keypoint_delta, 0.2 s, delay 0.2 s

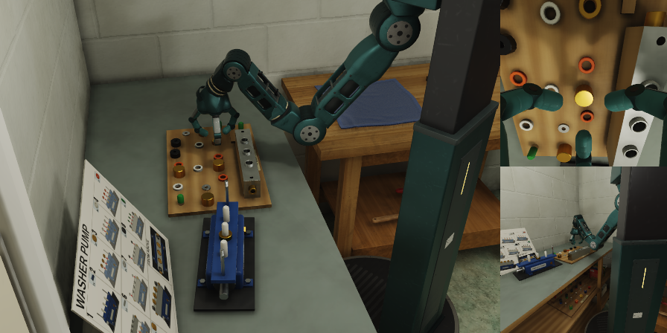R -109 834 1332, 0 100 -1, 93 -1 -37, 48, tips 0 -33 137, 28 16 136, -28 16 137. Base. Camera 934, -1 57 82, 100 2 0

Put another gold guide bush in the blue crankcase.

R491533587505500503494501500t500500500i500500500m499500500 B500500500
